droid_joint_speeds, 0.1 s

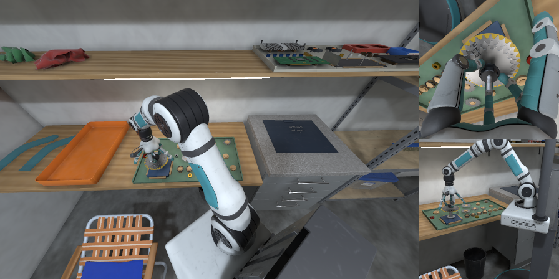R joints -10 27 99 0 54 40, 598 95 135, 0 0 -100, 86 -51 0, 39, tips 0 -27 147, 101 -33 138, 16 23 147, -16 22 147, -101 -33 138. Torso joints 632. Base. Camera 8 139 781, 57 -42 -71, -59 -81 0

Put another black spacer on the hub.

[-0.01, 0.00, 0.02, 0.00, -0.02, 0.01, 0.77, 0.000, -0.020, 0.020, 0.000, 0.000, 0.000, 0.010, 0.020, 0.010, -0.003, 0.011, 0.008, 0.000, 0.000, 0.000, 0.000, 0.000, 0.000, 0.00]
